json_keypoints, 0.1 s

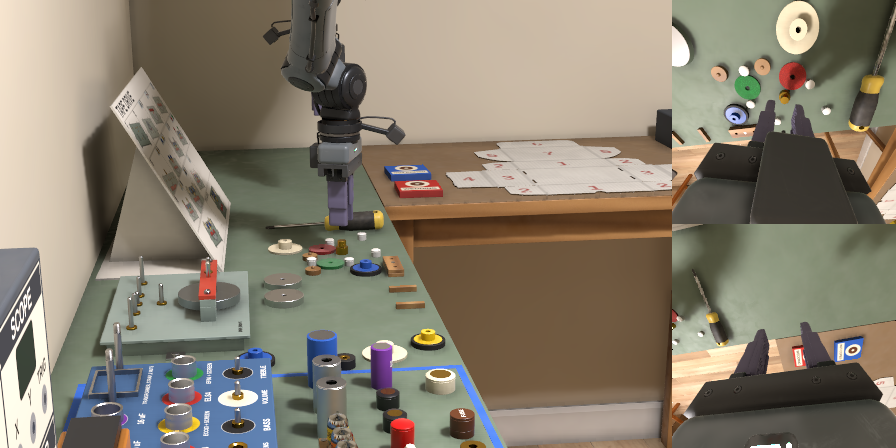R 143 -229 183, 0 0 -100, 1 -100 0, 46. L 135 110 64, 0 0 -100, -32 -95 0, 26. Base. Camera 267 1793 526, -7 -96 -27, -100 8 -2
{"right": {"points": [143.8, -228.8, 302.5, 143.1, -196.2, 182.5, 143.8, -262.0, 182.6]}, "left": {"points": [134.8, 109.7, 184.3, 127.2, 88.2, 64.2, 142.1, 131.8, 64.3]}, "base": [0.0, 0.0, 0.000]}

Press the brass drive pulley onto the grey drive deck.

{"right": {"points": [143.8, -228.9, 302.6, 143.1, -196.3, 182.5, 143.8, -262.1, 182.7]}, "left": {"points": [134.9, 109.7, 179.4, 127.2, 88.3, 59.3, 142.2, 131.9, 59.4]}}
